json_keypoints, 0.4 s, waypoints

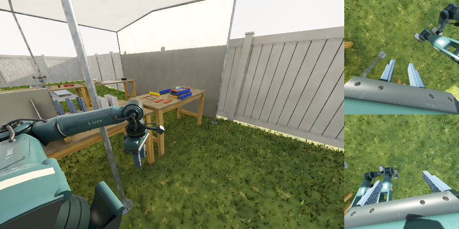R 299 -366 217, 0 0 -100, -2 -100 0, 110. L 298 368 207, -1 0 -100, -87 -50 1, 36. Base. Head 38 24. Camera 103 56 556, 72 56 -41, 61 -79 0
{"right": {"points": [299.2, -366.8, 336.5, 300.5, -301.3, 216.8, 298.4, -431.2, 216.2]}, "left": {"points": [299.0, 368.4, 326.6, 273.7, 354.5, 206.8, 322.3, 382.5, 206.4]}, "base": [0.0, 0.0, 0.000], "head": [0.661, 0.420]}

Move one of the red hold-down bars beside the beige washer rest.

{"right": {"points": [298.3, -366.4, 336.9, 299.8, -300.9, 217.2, 297.6, -430.9, 216.6]}, "left": {"points": [298.2, 368.8, 326.7, 273.0, 354.8, 206.9, 321.6, 382.8, 206.5]}, "base": [103.3, 7.1, 0.012], "head": [0.658, 0.419]}
